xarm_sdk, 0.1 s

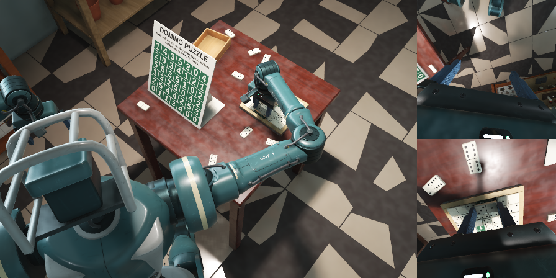R 391 -554 767, 1 -1 -100, 87 50 0, 47. L 395 131 960, 0 0 -100, 0 100 0, 110. Base. Camera -295 -178 1879, 49 -12 -86, -31 -95 -4
right.set_servo_cartesian([390.9, -554.3, 766.8, 179.7, 0.9, 119.7])
right.set_gripper_position(361)
left.set_servo_cartesian([395.4, 131.3, 959.9, 180.0, 0.0, -180.0])
left.set_gripper_position(850)
base.move(0.0, 0.0, 0.0)

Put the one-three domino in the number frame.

right.set_servo_cartesian([390.2, -551.2, 760.7, 179.7, 0.8, 120.3])
right.set_gripper_position(285)
base.move(-0.1, -0.1, 0.0)
